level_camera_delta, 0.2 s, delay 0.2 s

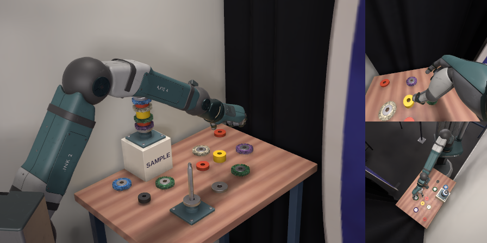R 98 694 1318, -8 79 61, 99 1 12, 46, tips 15 5 125, 15 89 126, 6 44 75. Base. Camera 847, -3 46 89, 100 6 0

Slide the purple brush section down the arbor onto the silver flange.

R545551575510503500501t500500500i500500500m500500500 B500500500
